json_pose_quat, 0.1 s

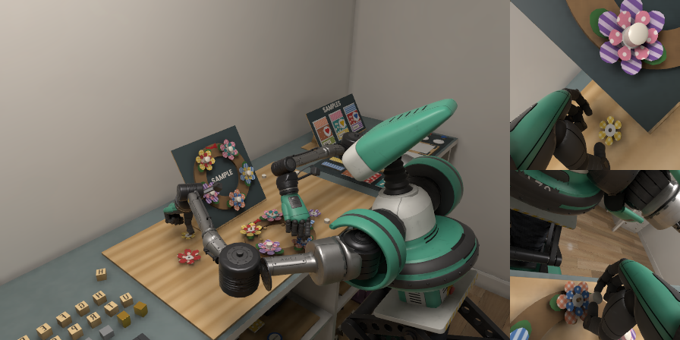R 352 110 60, 0 0 -100, -87 50 0, 6, tips 18 31 106, 18 61 108, 6 43 71, -10 41 63, -21 40 57. L 676 302 44, 1 0 -100, -97 22 -2, 30, tips 16 -16 107, 16 -77 108, 7 -44 74, -10 -40 66, -21 -39 59. Base. Camera -261 983 829, 60 -66 -45, -75 -67 -2
{"right": {"position": [0.352, 0.110, 0.060], "rotation": [0.001, 0.499, -0.866, 0.001], "gripper": 0.006, "thumb": [0.018, 0.031, 0.106], "index": [0.018, 0.061, 0.108], "middle": [0.006, 0.043, 0.071], "ring": [-0.010, 0.041, 0.063], "little": [-0.021, 0.040, 0.057]}, "left": {"position": [0.676, 0.302, 0.044], "rotation": [0.004, -0.623, 0.782, -0.006], "gripper": 0.030, "thumb": [0.016, -0.016, 0.107], "index": [0.016, -0.077, 0.108], "middle": [0.007, -0.044, 0.074], "ring": [-0.010, -0.040, 0.066], "little": [-0.021, -0.039, 0.059]}, "base": [0.000, 0.000, 0.000]}

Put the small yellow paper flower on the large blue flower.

{"right": {"position": [0.351, 0.107, 0.058], "gripper": 0.005, "thumb": [0.018, 0.032, 0.105], "index": [0.018, 0.059, 0.107]}, "left": {"rotation": [0.005, -0.624, 0.782, -0.007], "gripper": 0.029, "index": [0.016, -0.078, 0.108], "little": [-0.021, -0.040, 0.058]}}
